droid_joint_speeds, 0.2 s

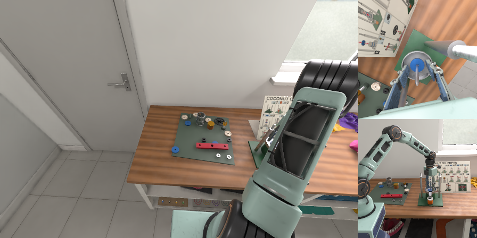R joints 31 49 -15 81 14 52 -1, 472 -380 113, 0 0 -100, -75 -66 1, 55. Torso joints 399. Base. Camera 1 139 737, 70 4 -71, 6 -100 0

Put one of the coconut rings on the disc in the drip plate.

[-0.02, -0.19, -0.04, -0.04, -0.05, 0.23, 0.03, 0.60, 0.000, 0.000, 0.000, 0.00]
